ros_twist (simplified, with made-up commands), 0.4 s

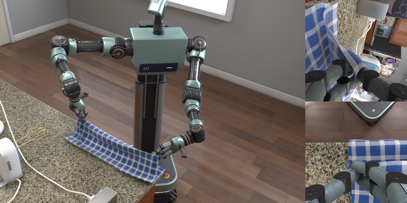R 357 -463 1019, -23 10 -97, 67 74 -8, 0, tips 0 -4 145, 12 3 147, -12 8 147. L 686 -110 1016, 26 -93 -26, 26 -19 95, 0, tips 0 6 146, 12 -5 149, -12 2 146. Camera 1742 -362 2061, -81 17 -56, 17 98 6

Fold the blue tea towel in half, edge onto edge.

right_twist: {linear: {x: -0.067, y: 0.062, z: -0.077}, angular: {x: 0.09, y: 0.17, z: 0.00}}
right_gripper: {position: 0.000}
right_thumb: {thumb_x: 0.000, thumb_y: 0.000, thumb_z: 0.000}
right_index: {index_x: 0.000, index_y: 0.000, index_z: 0.000}
right_middle: {middle_x: 0.000, middle_y: 0.000, middle_z: 0.000}
left_twist: {linear: {x: -0.060, y: 0.059, z: -0.072}, angular: {x: 0.20, y: -0.12, z: -0.08}}
left_gripper: {position: 0.000}
left_thumb: {thumb_x: 0.000, thumb_y: 0.000, thumb_z: 0.000}
left_index: {index_x: 0.000, index_y: 0.000, index_z: 0.000}
left_middle: {middle_x: 0.000, middle_y: 0.000, middle_z: 0.000}
